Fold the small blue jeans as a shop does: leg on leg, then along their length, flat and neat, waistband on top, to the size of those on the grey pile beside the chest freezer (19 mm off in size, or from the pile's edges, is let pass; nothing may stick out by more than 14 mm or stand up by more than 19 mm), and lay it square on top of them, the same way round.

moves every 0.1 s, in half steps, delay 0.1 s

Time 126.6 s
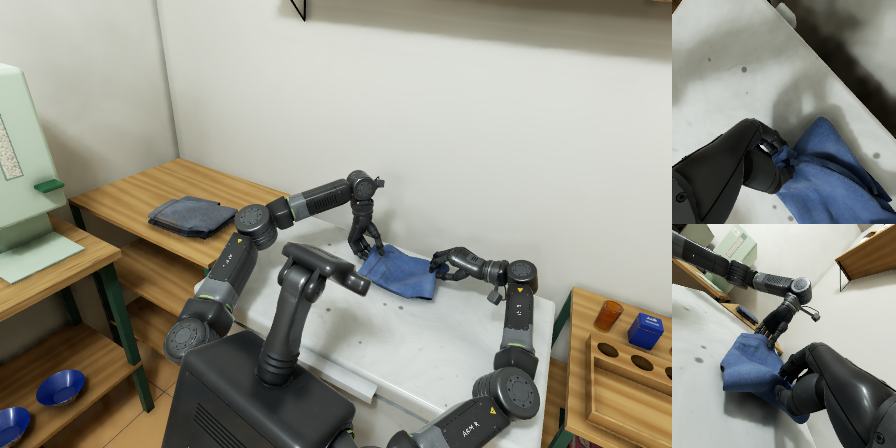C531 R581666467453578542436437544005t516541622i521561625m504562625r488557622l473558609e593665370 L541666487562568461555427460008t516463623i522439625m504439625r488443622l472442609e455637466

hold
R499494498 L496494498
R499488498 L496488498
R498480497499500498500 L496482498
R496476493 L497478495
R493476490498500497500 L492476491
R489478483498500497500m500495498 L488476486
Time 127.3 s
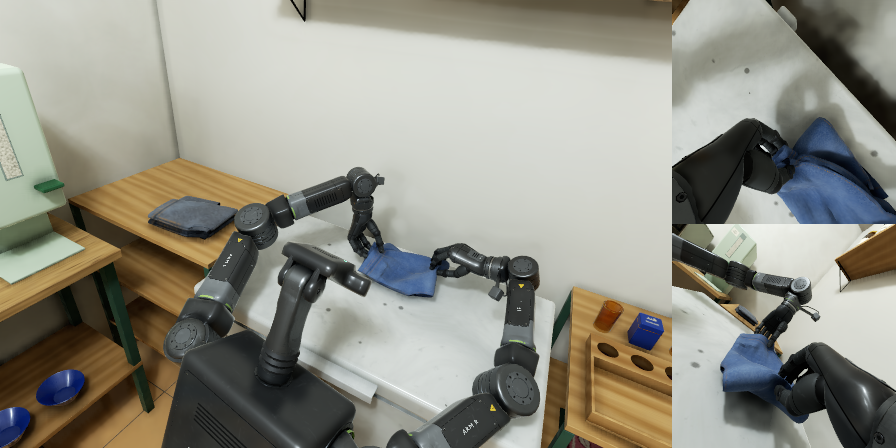C531 R581663467454578541436438545005t516541622i521561625m504562625r488557622l473558609e593663371 L541663487562568461556427460008t516463623i522439625m504440625r488443622l472442609e455636466

R487480480498500494500 L485480481
R484482477 L483482478
R484486477498500497500 L483486478
R485490478 L484490480
R488492482499500498500 L487494485
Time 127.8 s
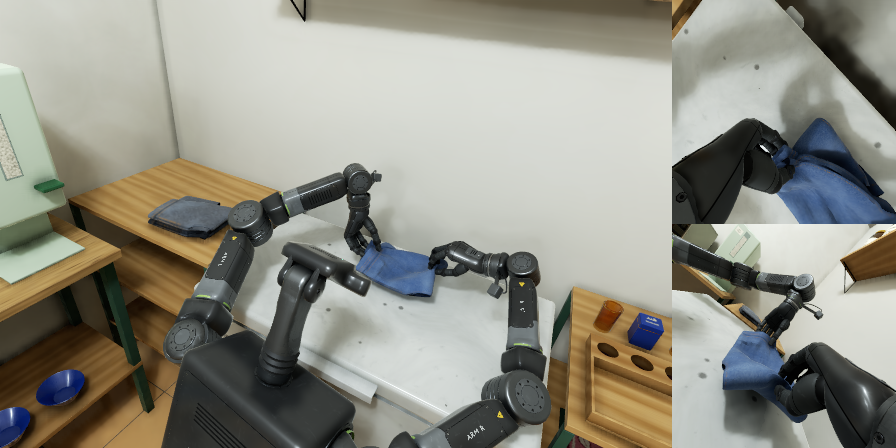C531 R578659462456581540433441546005t516541622i521561625m504561625r488556622l473558609e595662366 L538659482562568461555427460008t516463623i522439625m504440625r488443622l472442609e452634466

hold
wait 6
R499496498
hold
hold
hold
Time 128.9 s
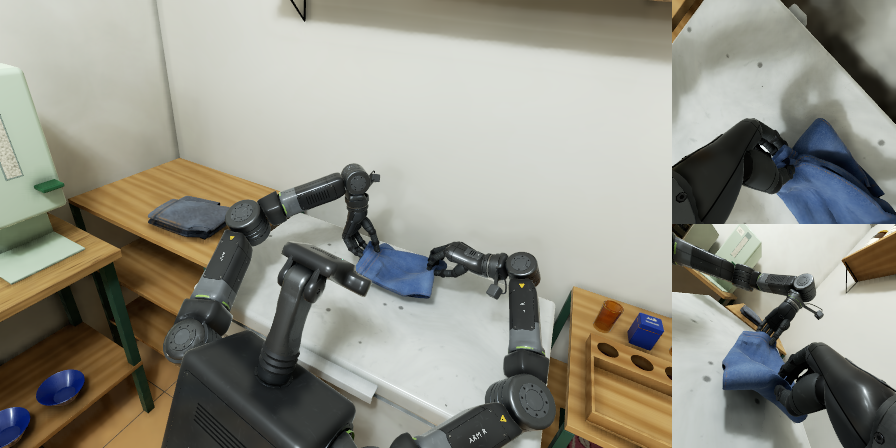C531 R577659461457581540433442546005t516541622i521561625m504561625r488556622l472558609e596662364 L537659481562568461555427460008t516463623i522439625m504440625r488443622l472442609e450634466

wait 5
R498494497 L498494497
R497478495e492478503 L497478495502500499500e510506500
R494456492502500499500e482454502 L496456493503500498500e516508499
R494436492e472434505 L493438493e524500493
R494436492e466434511 L494436494e533496485
R499450498e465440516 L497450499e538494481
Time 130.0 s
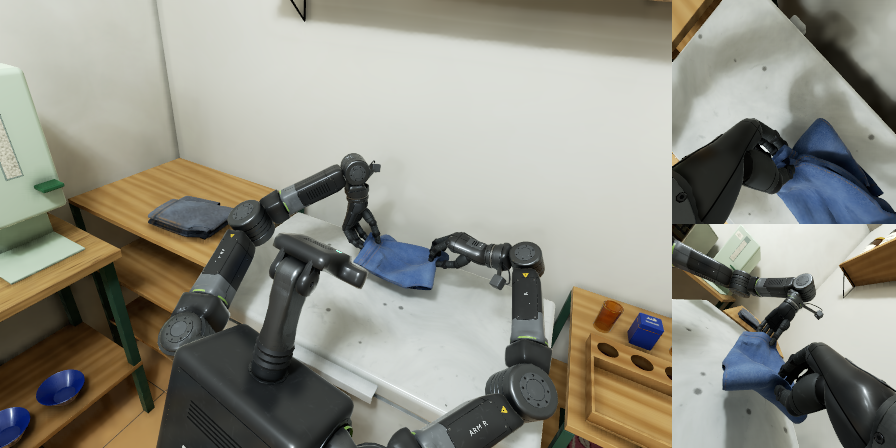C531 R576649460457581541433442545005t516541622i521561625m504561625r488556622l473558609e594654363 L536649480563568462555427459008t516463623i522439625m504440625r488443622l472442609e452634466

R502464503e465446519 L504464502e537496480
R503476505e463450517 L502476503498500501500e529492478
R501492502498500501500e470468516 L502492503e518494483
R500500500e481488515 L500502500
L500506500
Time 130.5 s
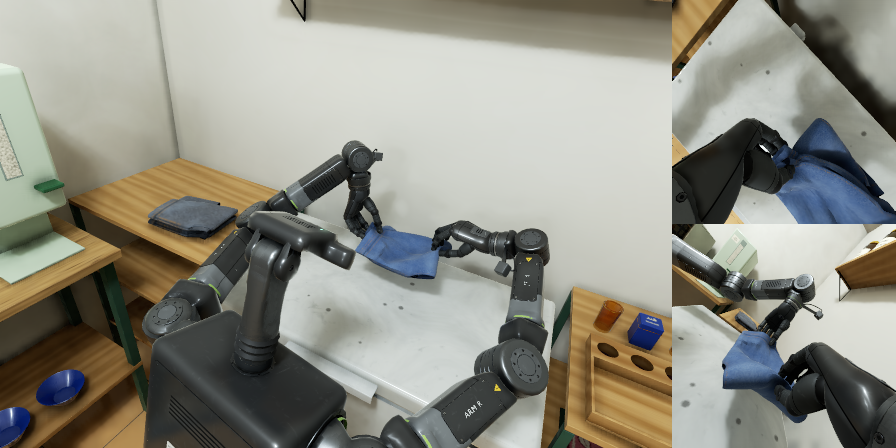C531 R577643460456581540433441546005t516541622i521561625m504561625r488556622l473558609e586641366 L536643481562568461555427460008t516463623i522439625m504440625r488443622l472442609e459631461

R500500500 L498498501500498500500
hold
hold
hold
hold
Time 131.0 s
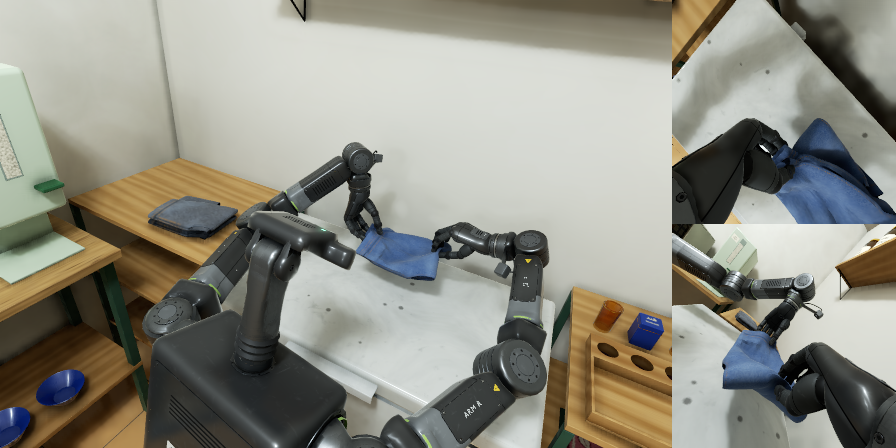C531 R577644461457581540433442546005t516541622i521561625m504561625r488556622l473558609e586642366 L537644481562568462556427460008t516463623i522439625m504440625r488443622l472442609e459632461

hold
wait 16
R498496497
hold
hold
hold
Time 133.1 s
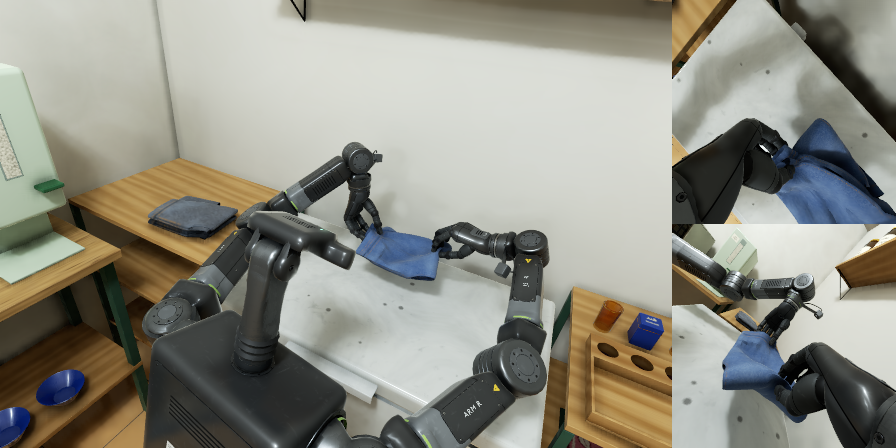C531 R577644461457581540433442546005t516541622i521561625m504561625r488556622l473558609e586642366 L536644481562568462556427460008t516463623i522439625m504440625r488443622l472442609e459632461

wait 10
Le497486499
Le487474499
Le484466498
Le483464497
Le489464495
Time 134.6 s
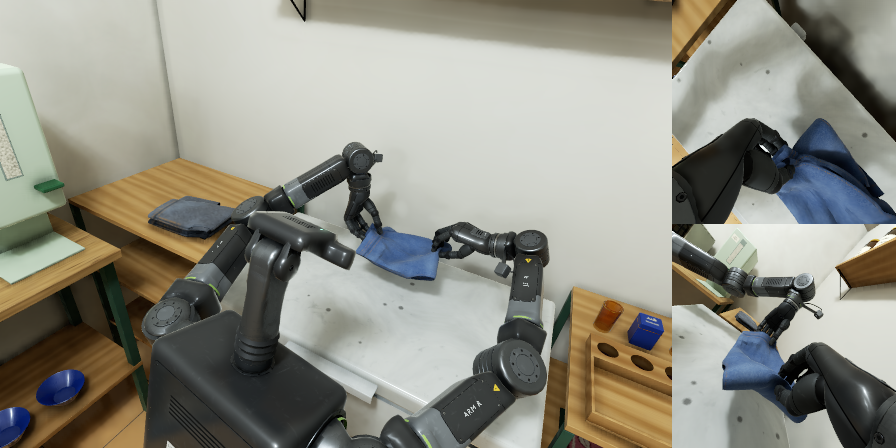C531 R577644461457581540433442546005t516541622i521561625m504561625r488556622l473558609e586642366 L537644481562568462556427460008t516463623i522439625m504440625r488443622l472442609e456628461

L499496498e489462491
Le491462490
Le493462490
Re497500507 Le497466488
L497496499
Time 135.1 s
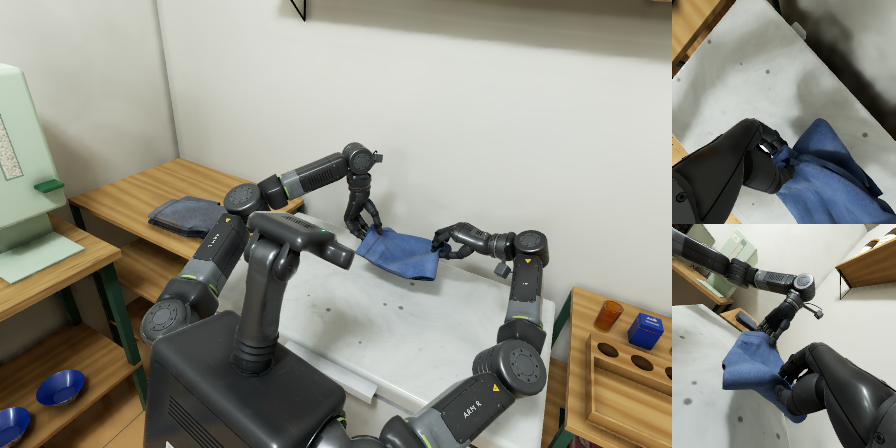C531 R577644460457581539433442546005t516541622i521561625m504561625r488556622l473558609e586642366 L537644481562568462556427460008t516463623i522439625m504440625r488443622l472442609e452619460

Le501488494
hold
hold
hold
hold
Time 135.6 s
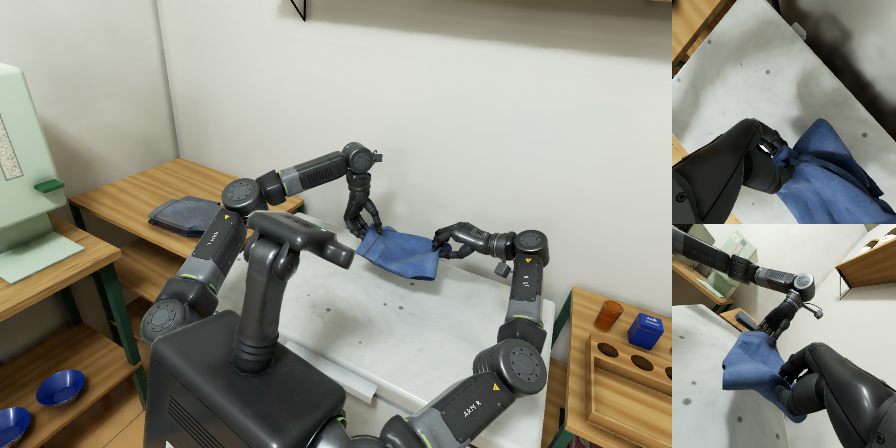C531 R577644460457581540433442546005t516541622i521561625m504561625r488556622l473558609e586641366 L536644481562568462556427460008t516463623i522439625m504440625r488443622l472442609e451615458

hold
hold
E507500
E530503
E562506
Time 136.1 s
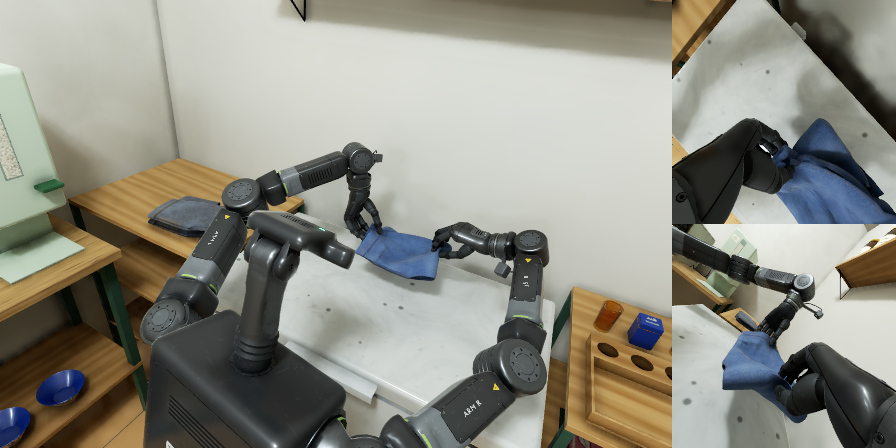C531 R577644461457581540433442546005t516541622i521561625m504561625r488556622l473558609e586642366 L537644481562568462556427460008t516463623i522439625m504440625r488443622l472442609e451615458

E593509
E610510
E608510
E586508
hold
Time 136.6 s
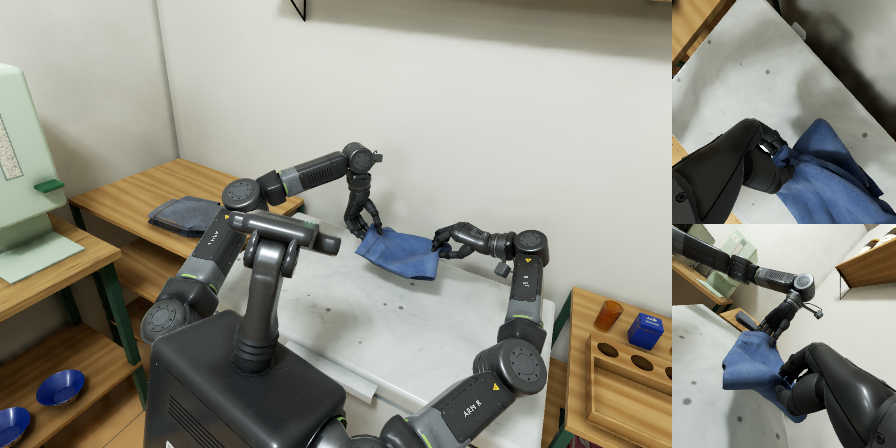C531 R577644461457581540433442546005t516541622i521561625m504561625r488556622l473558609e586642366 L537644481562568462556427460008t516463623i522439625m504440625r488443622l472442609e451615458

hold
hold
hold
hold
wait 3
B500502502
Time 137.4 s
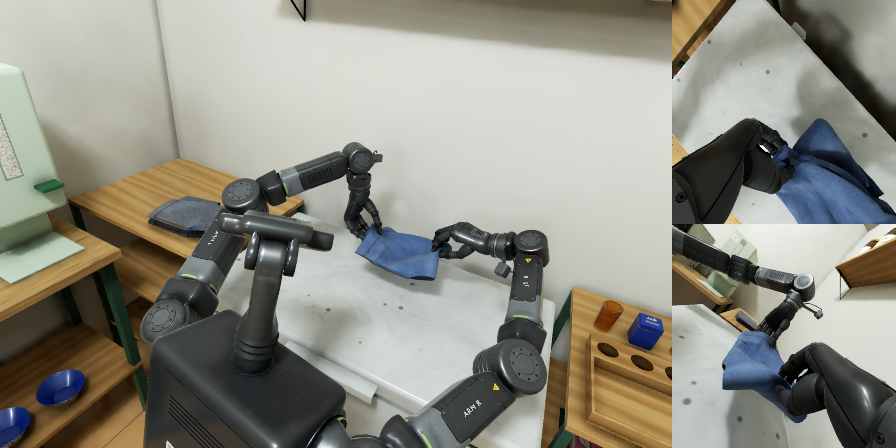C531 R577644461457581540433442546005t516541622i521561625m504561625r488556622l473558609e586642366 L537644481562568462556427460008t516463623i522439625m504440625r488443622l472442609e451615458

B500510507
B501524516
B501538526
L486500509498500498500 B501549534
B501558539
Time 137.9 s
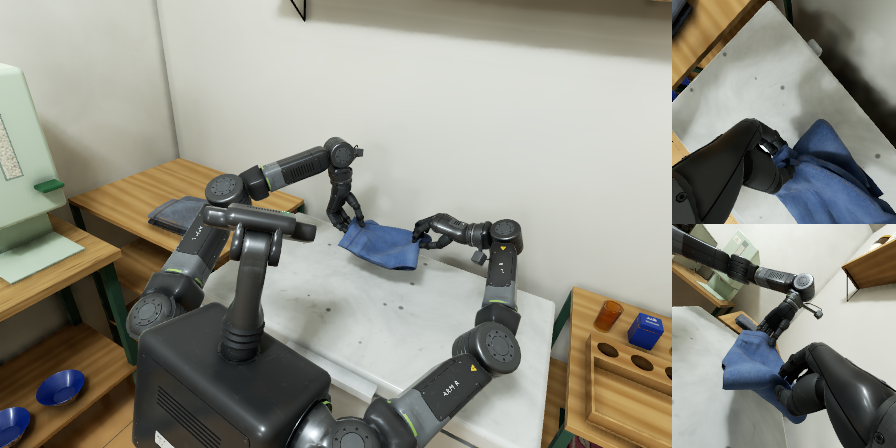C531 R562644474454581537431441542005t516541622i521561625m504561625r488556622l473558609e577641377 L520644492564569466558427463008t516463623i522439625m504440625r488443622l472442609e439615463

B501562541
L499494494 B501561541
B501558540
B501551535
B501541529
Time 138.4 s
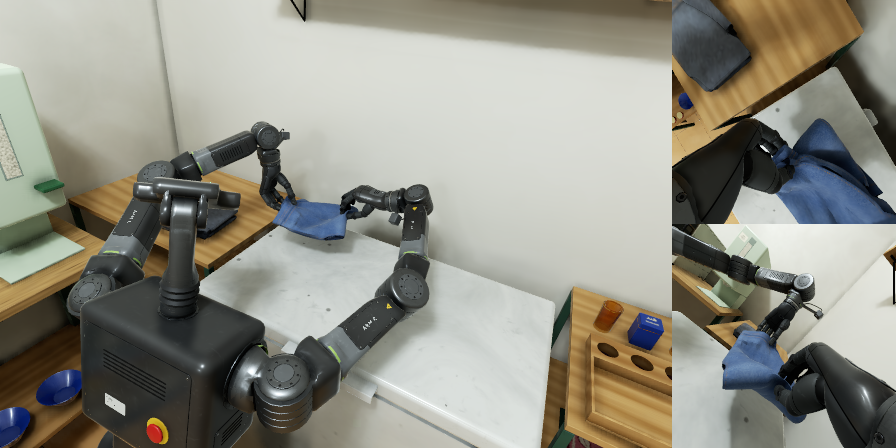C531 R513644506450581530425442531005t517541622i521561625m504561625r488556622l473558609e544642412 L469644518569568475562427473008t516463623i522439625m504440625r488443622l472442609e394615477

R506498493500500500500 B500529520
B500515511
hold
R506496493
hold
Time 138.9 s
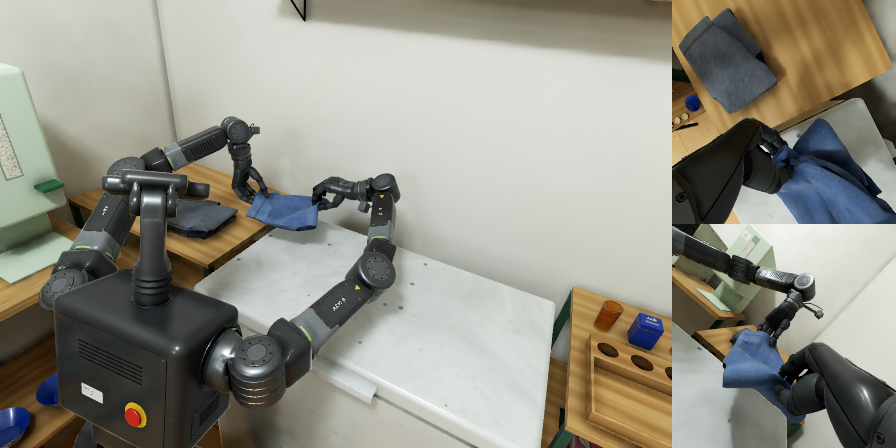C531 R496644514448581527423442528005t517541622i521561625m504561625r488556622l473558609e529641426 L452644524570568479564427476008t516463623i522439625m504440625r488443622l472442609e375615480

hold
hold
hold
hold
hold
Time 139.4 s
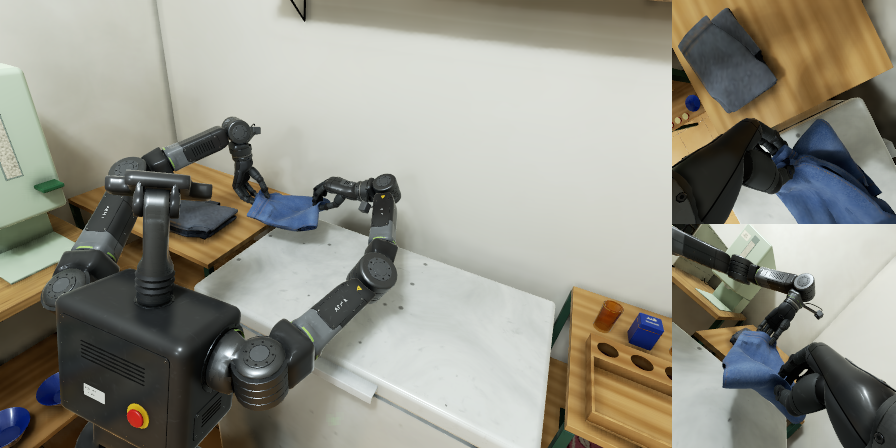C531 R496644515448581527423442528005t517541622i521561625m504561625r488556622l473558609e529641426 L452644524570568479564427476008t516463623i522439625m504440625r488443622l472442609e375615480

R499498496
hold
hold
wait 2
R485498500 L485498502
R470498504500502500500 L471498506500502500500
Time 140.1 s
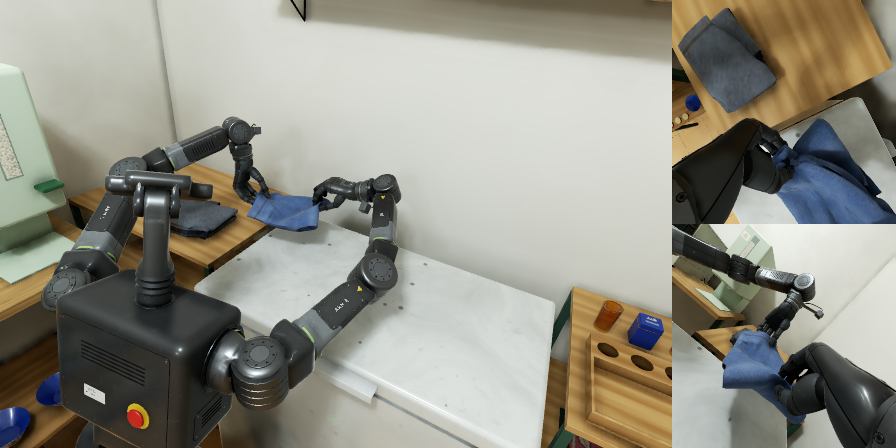C531 R496644514448581527423442528005t517541622i521561625m504561625r488556622l473558609e529641426 L452644524570568479564427476008t516463623i522439625m504440625r488443622l472442609e375615480

R457500506 L457498513
R452498507 L452498513500502500500
R448498508502504501500 L448500514500502500500
R443498511 L444500515500502500500
R440500512500504500500 L441500516500504500500
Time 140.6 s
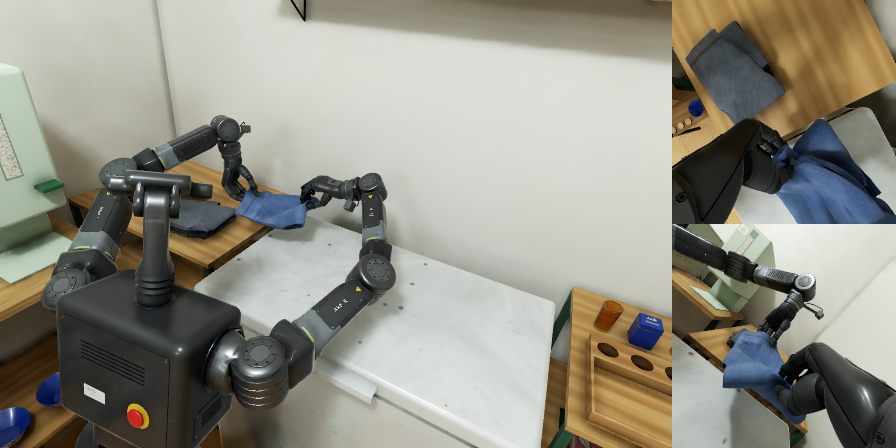C531 R485644517449581528424442529005t517541622i521561625m504561625r488556622l473558609e528643426 L441644527569568477563427475008t516463623i522439625m504440625r488443622l472442609e369616481

R438500513 L439498518
R434500512500504500500 L434500521500504500500e468502495
R430500513 L431498522e468502495
R427500515502504501500 L427498521500504500500
R425500514500504500500 L427500521500504500500
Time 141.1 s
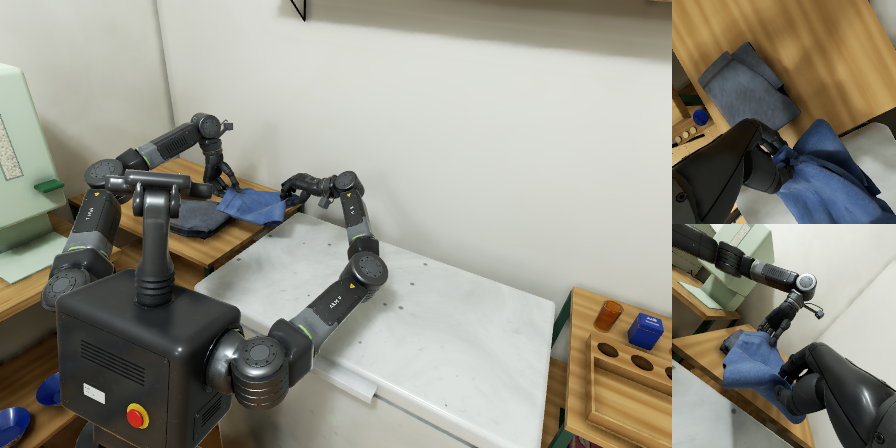C531 R469645521449581529425442531005t517541622i521561625m504561625r488556622l473558609e524644429 L425645533569568475563427473008t516463623i522439625m504440625r488443622l472442609e359618480

R425502516500504500500 L425502522500504500500
R423498515500504500500 L424500524500504500500
R423498515502506501500 L423500524
R423500515 L423500522502504501500
R425502516502504501500 L426500520502504501500
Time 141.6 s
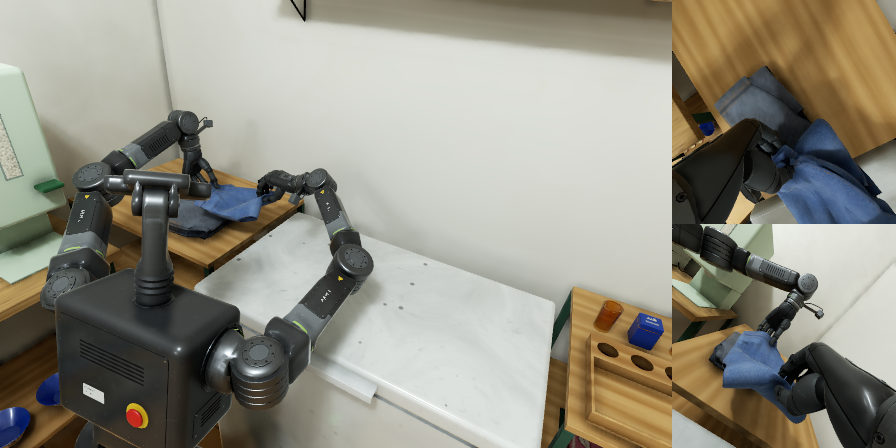C531 R450646526451581531426442534005t517541622i521561625m504561625r488556622l473558609e516643434 L406646539568568473561427471008t516463623i522439625m504440625r488443622l472442609e352620480

R427504516500504500500 L427504521500504500500
R429506515500504500500 L429508521500504500500e498502499
R430510513500504500500 L431512522
R432512512 L434510519502502501500
R436514513 L437512515
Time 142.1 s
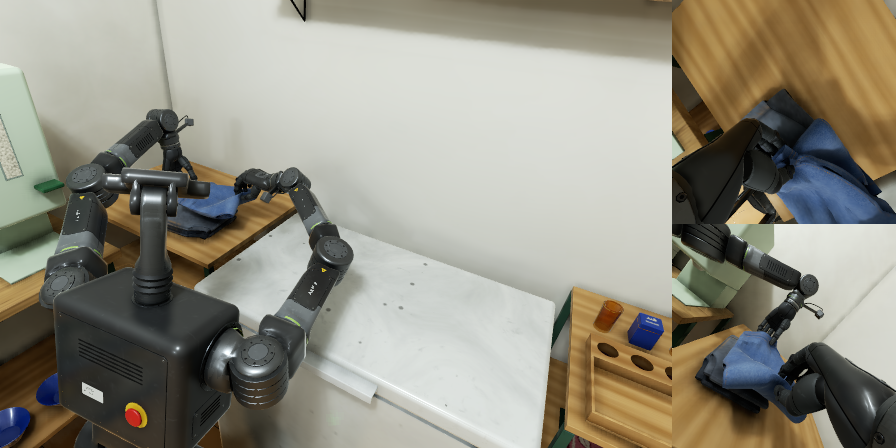C531 R431648531452581532427442536005t517541622i521561625m504561625r488556622l473558609e505641439 L388648545567568471560427469008t516463623i522439625m504440625r488443622l472442609e348621479

R442510514502502501500e449496519 L442510514
R446508514e450490515 L446510514
R451508511e451488513 L449508510
R454504510e445488509 L454504508
R459504507e445492509 L459504507
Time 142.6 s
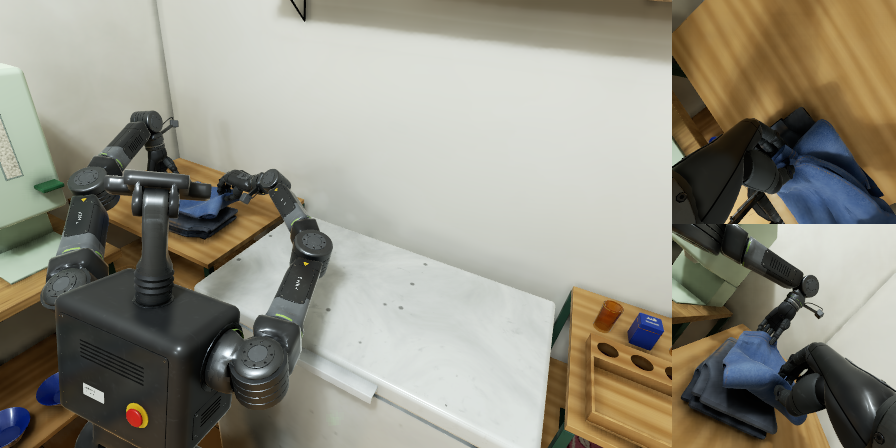C531 R417652535452581533427442537005t517541622i521561625m504561625r488556622l473558609e493640443 L374652550567568471560427468008t516463623i522439625m504440625r488443622l472442609e348623480

R465504505e452498507 L465504507
R479502502 L479502502
L495502496499500502500
hold
hold
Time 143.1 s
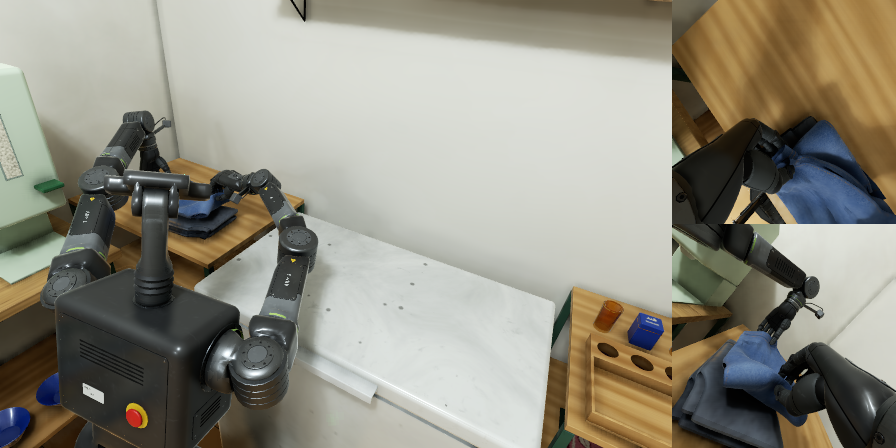C531 R411653537452581533427442537005t517541622i521561625m504561625r488556622l473558609e485639444 L368653552567568470561427468008t516463623i522439625m504440625r488443622l472442609e354623481

L500496492
hold
hold
R504498493
hold
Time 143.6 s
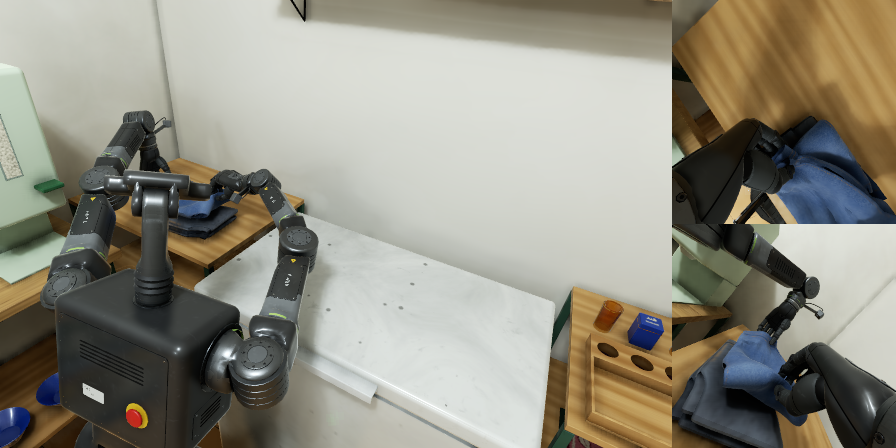C531 R411653537452581533427442537005t517541622i521561625m504561625r488556622l473558609e485639444 L368653552567568470561427468008t516463623i522439625m504440625r488443622l472442609e354623481

hold
hold
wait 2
R504500493 L501500488
R505504489500498500500 L503502482
R502508486 L500504479498500499500
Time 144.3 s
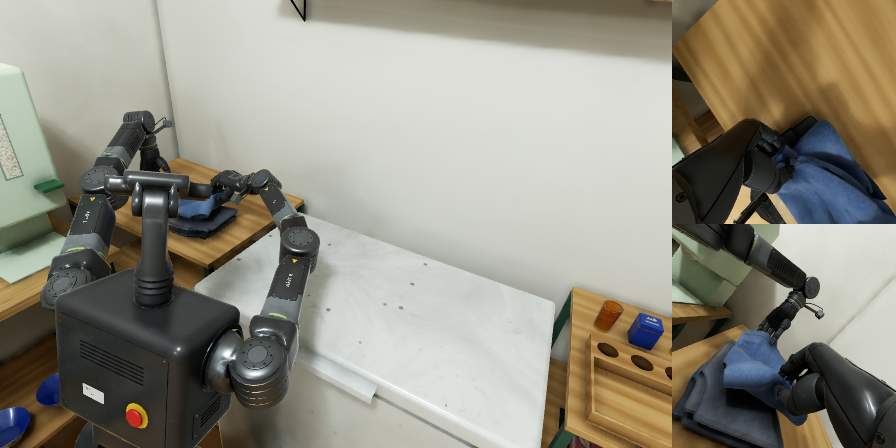C531 R411653537452581533427442537005t517541622i521561625m504561625r488556622l473558609e486639444 L368653552567568470561427468008t516463623i522439625m504440625r488443622l472442609e353623481

R498510487500496500500 L497508480496500501500
R498514487 L497512482496502501500
R499518489499498498500 L496516484496504501500
R499520489 L497518489498504501500
R498518491499498498500 L498518491497504503500
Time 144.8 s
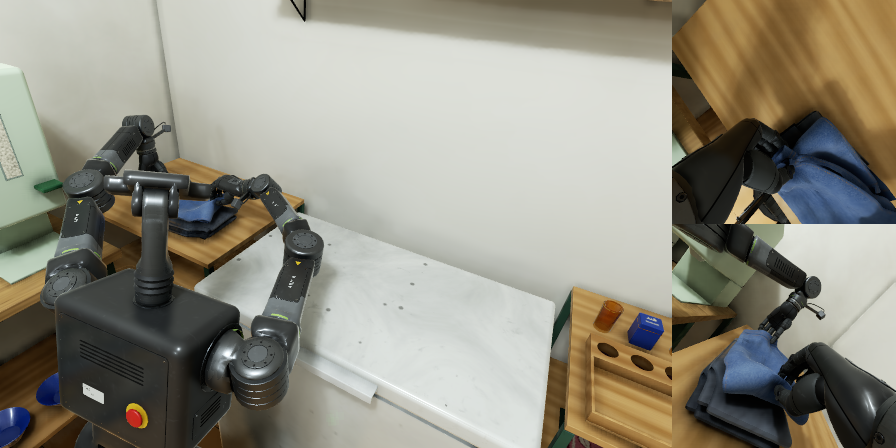C531 R411657535452582532426443535005t517541622i521561625m504561625r488556622l473558609e489641444 L367656548566568468561427470008t516463623i522439625m504440625r488443622l472442609e345626479

R500518494 L500516494
R501518498499500498500 L503514497
R501520502499500496500 L506514502
R503518505497500495500 L507512504
R503516505 L507510504501500502500
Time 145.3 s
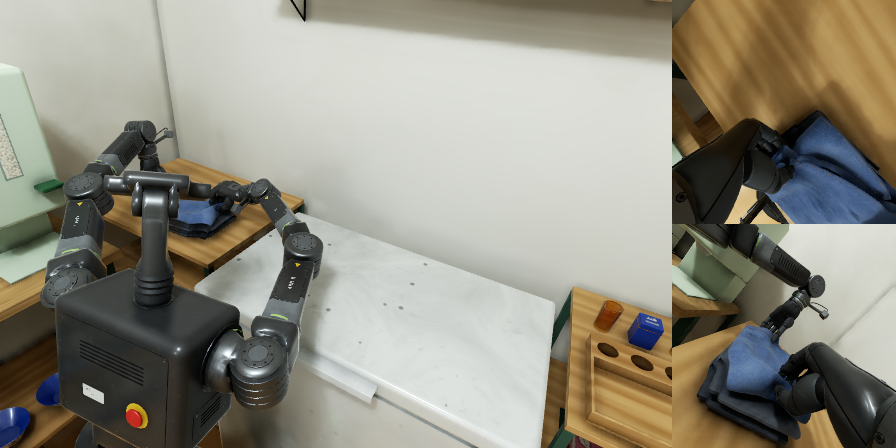C531 R411662534454583531425445535005t517541622i521561625m504561625r488556622l473558609e488643444 L367661548564568466561427470008t516463623i522439625m504440625r488443622l472442609e344628480

R505512505499500498500 L508508502
R503510503499500496500 L508506502501500502500
R503506503 L506504500501500502500e510498503
L504502499e508496500
hold
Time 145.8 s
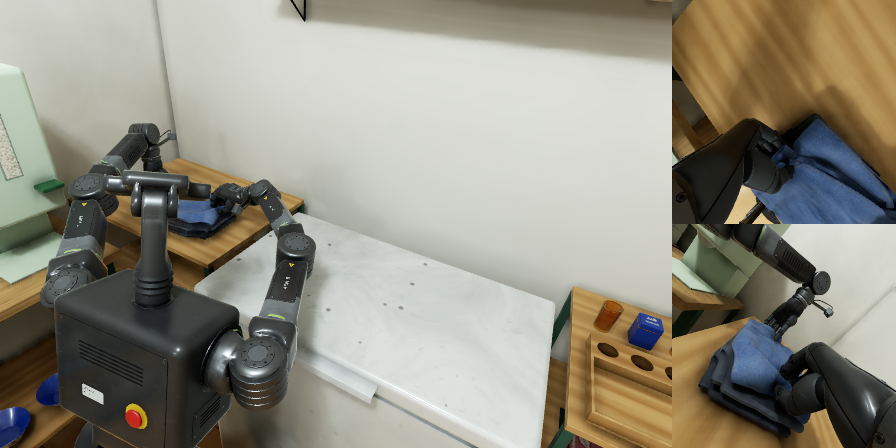C531 R411665536456585529423448536005t517541622i521561625m504561625r488556622l473558609e483643445 L368663550563570466563428469008t516463623i522440625m504440625r488443622l472442609e346628481

hold
hold
R501500498
hold
hold
hold
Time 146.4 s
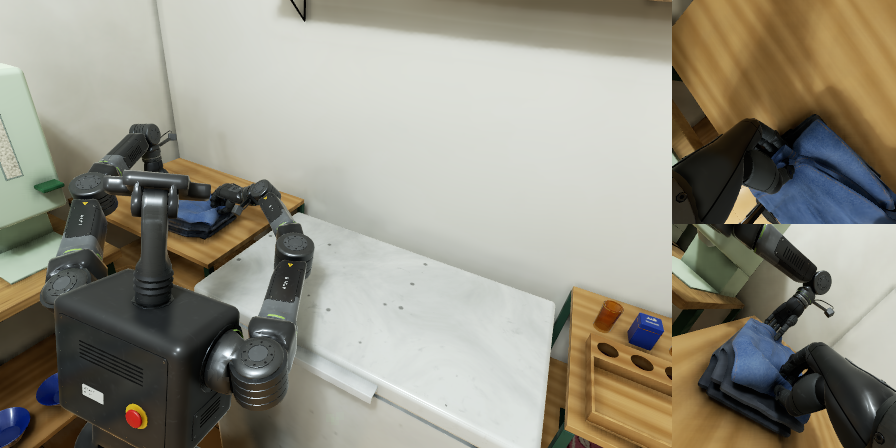C531 R411666536456585529423448536005t517541622i521561625m504561625r488556622l473558609e483644445 L368663550563570467563429469008t516463623i522439625m504440625r488443622l472442609e347628480

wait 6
R504500495t500510496i499490497 L499502498t501485495i499509497
R504502493t499502499i499495498m500498499r499503500l500503500 L496506499501500502500t500494498i499505498m500501499r500498499l500496500
R506502493t498493502i500501500m500501500r500506500l500506500 L496504499507500512500t500504501i499498500m500497500r500493499l500493500
R505504495t498490502i500503500m500502500r500507500l500507500 L499498498512500524500t500506501l500493500
R506504493t499487502i500505500m500504500r500507500l500507500 L499492498513500527500t500510501i500494500m500494500r500491500l500492500
R506502493501500498500i500503500r500503500l500503500 L499494498511500520500t500506500i501497500m500497500r500497500l500497500
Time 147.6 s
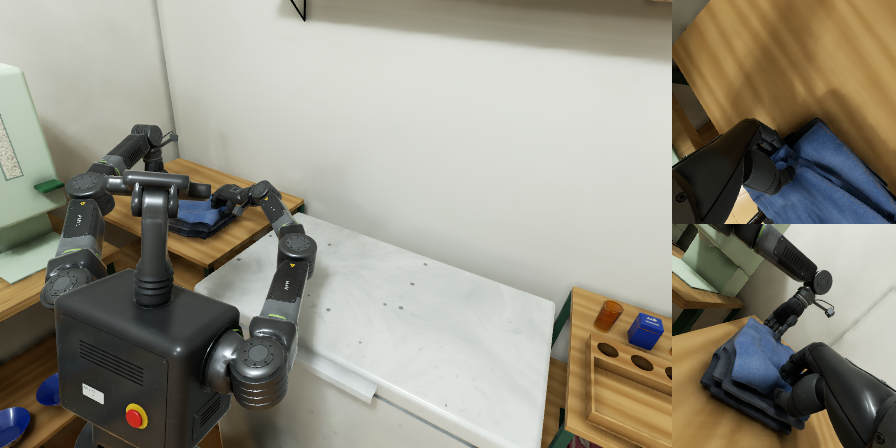C531 R412666536456585529423448536013t515535623i521563625m504563625r488562622l472564609e485644445 L367664551557576469568435466015t515467624i521437625m504437625r488437621l472436609e344627479

R508500494498500493500t500491500i500506500m500506500r500505500l500505500 L498494499505500510500t500509500i500494500m500495500r500495500l500494500
R505498495493500488500t500496500r500503500l500503500 L496494499t500506500i500498500m500498500r500498500l500497500
R504496495492500485500t500494500i500508500m500507500r500505500l500506500 L496494499t500509500i500495500m500495500r500495500l500494500
R504496495494500486500t500494500i501506500m500506500r500504500 L496494499t500502500i500497500m500497500r500497500l500497500
R506494493496502486500t500492500i501507500m500507500r500505500l500505500 L497494497t500502500i500495500m500495500r500495500l500495500
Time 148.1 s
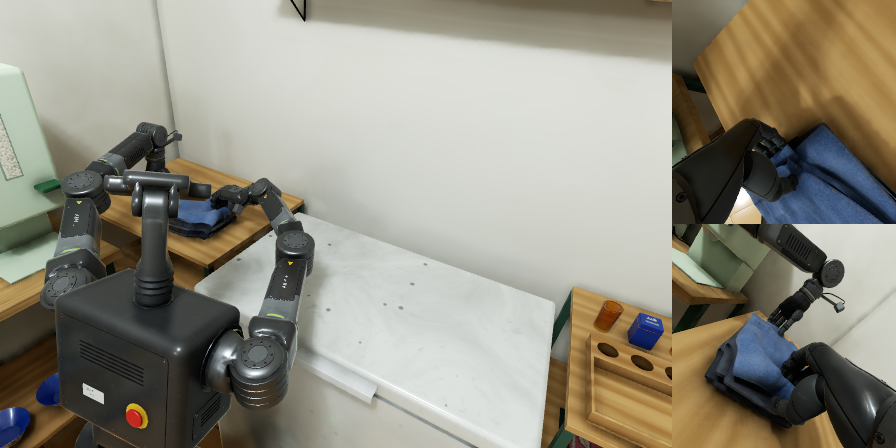C531 R413667535462589526419454538031t515524624i521571625m504571625r488569622l472571609e482641445 L366664551550582473574443464033t515479624i521431625m504430625r487430622l472428609e343626479

R507496491495500488500t500492500i500506500m500506500r500504500l500504500 L499494498
R506496493496500493500i500506500m500505500r500504499l500504500 L496492499501500498500t500503500i500495500m500495500r500495500l500495500
R506496493497500495500i500506500r500505499l500505500 Lt500502500i500498500m500498500r500497500l500497500
R506496493t500500501m500500501r500504500 L496494499t500504500i500495500m500496500r500495500l500495500
R505496491499500498500t500499500i499500500m500500501r500504500l500504500 L499494498498500499500t500502500i500498500m500498500r500498500l500498500
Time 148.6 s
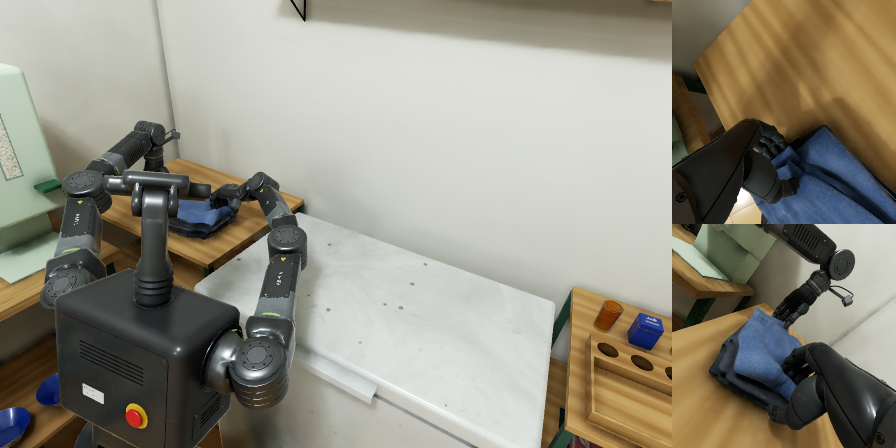C531 R415667535470592523416463540050t515515624i521581625m504580625r488576621l472578610e479638445 L365663552551582473573442464043t515483624i521424625m504424625r487424622l472422610e344626479

R506496493i500498500 L496494499t500504500i500495500m500495500r500496500l501496500
Ri500497500m500500499 L497494497499500498500r500497500
L499496498
R502498494
hold
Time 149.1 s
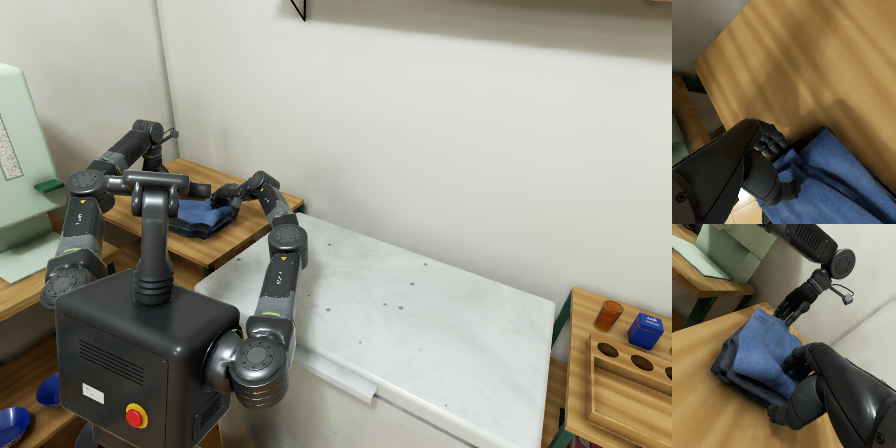C531 R415667535471593522416464540051t515514624i521580625m504580625r487580621l472582610e479637445 L364662552552581472572441464053t514487624i521419625m504419625r487419622l473417610e346626479

hold
hold
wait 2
Ri500499501m500499501 L502496492
hold
hold
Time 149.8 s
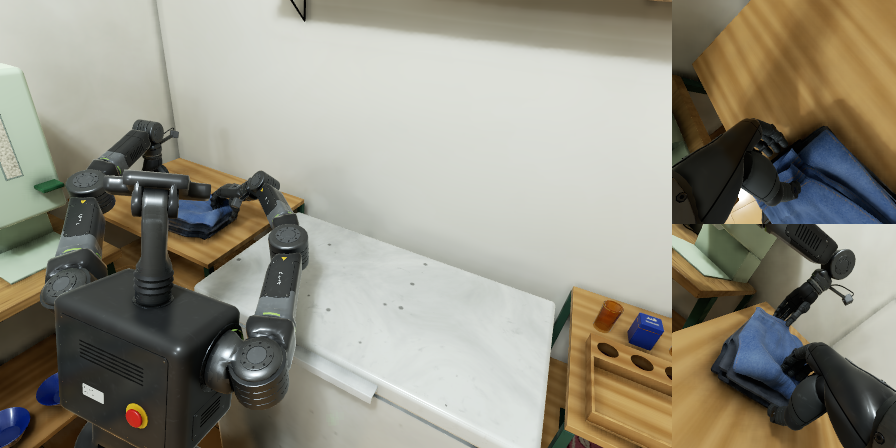C531 R416667535471593522416464540051t515514624i521580625m504580625r487580621l472582610e480637445 L364662552552581472572441464053t514487624i521419625m504418625r487418622l473417610e345626479

hold
hold
Ri500499499 L503498497
Rm500500499
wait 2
Ri499500500
R502496494 L501496496
R504492495498498501500 L497494497
R506484493495498503500 L490490499
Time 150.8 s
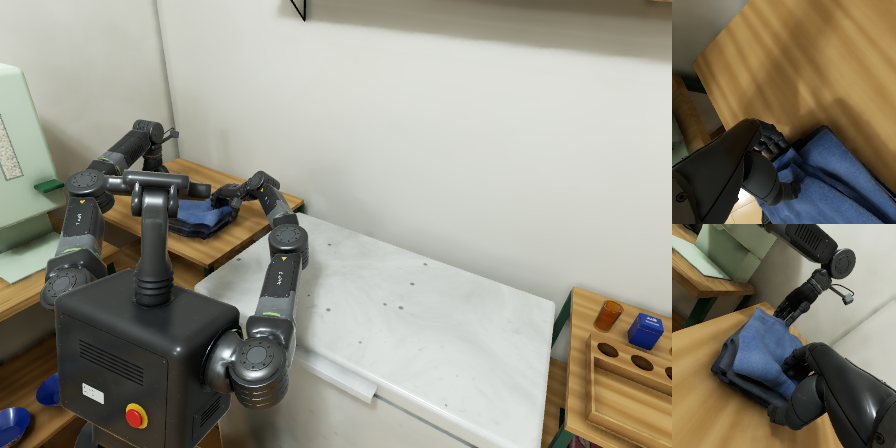C531 R415667534471593522416464540050t515514624i520579625m504580625r487580621l472582610e480637445 L364662552552581472572441464053t514487624i521419625m504418625r487418622l473417610e345626479

R509482490495498503500i501500500 L485492502
R515484485 L482496503
R520494483 L487504501
R520504483 L492510498
R512512487 L497514497
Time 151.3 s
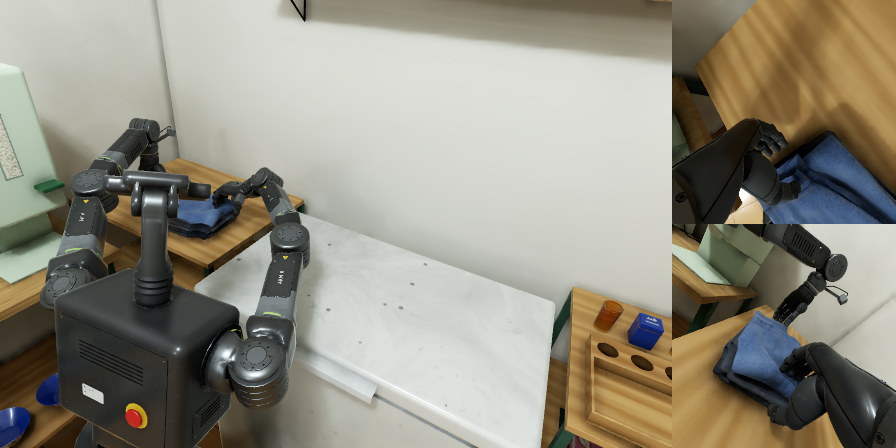C531 R418664533469593519416464540050t515514624i521579625m504580625r488580621l472582610e482636444 L361662553552581472572441464053t514487624i521419625m504418625r487418622l473417610e348626480

R507514490 L499516496
R504514493 L501516496
R505514495 L501514496
R504512495 L501512496
R504510495 L501508496t501500500
